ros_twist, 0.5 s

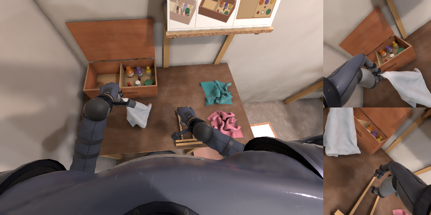R 336 -128 106, 12 4 -99, 97 22 13, 30, tips 15 24 125, 24 69 125, 6 69 125, -10 41 66, -21 39 59. L 430 159 232, 19 0 -98, -98 1 -19, 0, tips 14 -36 122, 23 -45 124, 6 -43 123, -10 -43 56, -22 -42 51. Base. Head -6 66. Camera 110 -6 781, 41 -4 -91, -10 -100 0

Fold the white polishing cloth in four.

right_twist: {linear: {x: 0.000, y: 0.000, z: 0.000}, angular: {x: 0.00, y: 0.00, z: 0.00}}
right_gripper: {position: 0.030}
right_thumb: {thumb_x: 0.000, thumb_y: 0.000, thumb_z: 0.000}
right_index: {index_x: 0.000, index_y: 0.000, index_z: 0.000}
right_middle: {middle_x: 0.000, middle_y: 0.000, middle_z: 0.000}
right_ring: {ring_x: 0.000, ring_y: 0.000, ring_z: 0.000}
right_little: {little_x: 0.000, little_y: 0.000, little_z: 0.000}
left_twist: {linear: {x: 0.056, y: -0.025, z: 0.150}, angular: {x: 0.00, y: -0.24, z: -0.01}}
left_gripper: {position: 0.000}
left_thumb: {thumb_x: 0.001, thumb_y: -0.002, thumb_z: -0.002}
left_index: {index_x: 0.000, index_y: 0.000, index_z: 0.000}
left_middle: {middle_x: 0.000, middle_y: 0.000, middle_z: 0.000}
left_ring: {ring_x: 0.000, ring_y: 0.000, ring_z: 0.000}
left_little: {little_x: 0.000, little_y: 0.000, little_z: 0.000}
cmd_vel: {linear: {x: 0.000, y: 0.000}, angular: {z: 0.000}}
head: {pan: 0.00, tilt: 0.00}
